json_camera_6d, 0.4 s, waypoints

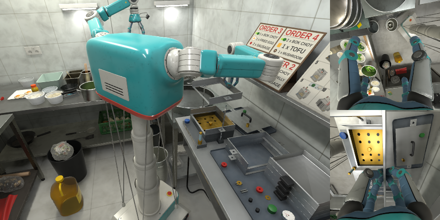R 382 -140 1091, 3 86 51, 86 24 -45, 2, tips 0 -7 122, 8 0 122, 0 8 122, -8 0 122. L -203 -541 1313, 2 86 52, 76 32 -56, 126, tips 0 73 123, 73 0 123, 0 -73 123, -73 0 123. Base. Camera 746, -2 -86 -52
{"right": {"position": [0.382, -0.140, 1.091], "rotation": [0.511, -0.455, 0.729, 0.859, 0.240, -0.452], "gripper": 0.002, "thumb": [0.000, -0.007, 0.122], "index": [0.008, 0.000, 0.122], "middle": [0.000, 0.008, 0.122], "ring": [-0.008, 0.000, 0.122]}, "left": {"position": [-0.203, -0.541, 1.313], "rotation": [0.646, -0.408, 0.646, 0.763, 0.319, -0.562], "gripper": 0.126, "thumb": [0.000, 0.073, 0.123], "index": [0.073, 0.000, 0.123], "middle": [0.000, -0.073, 0.123], "ring": [-0.073, 0.000, 0.123]}, "base": [0.000, 0.000, 0.000]}

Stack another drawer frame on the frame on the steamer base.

{"right": {"position": [0.382, -0.049, 1.143], "rotation": [0.518, -0.444, 0.731, 0.855, 0.260, -0.448], "gripper": 0.000, "thumb": [0.000, 0.021, 0.097], "index": [-0.028, 0.000, 0.084], "middle": [0.000, -0.030, 0.082], "ring": [0.030, 0.000, 0.082]}, "left": {"position": [-0.203, -0.541, 1.312], "rotation": [0.646, -0.408, 0.645, 0.763, 0.319, -0.562], "gripper": 0.126, "thumb": [0.000, 0.073, 0.123], "index": [0.073, 0.000, 0.123], "middle": [0.000, -0.073, 0.123], "ring": [-0.073, 0.000, 0.123]}, "base": [0.000, 0.000, 0.001]}
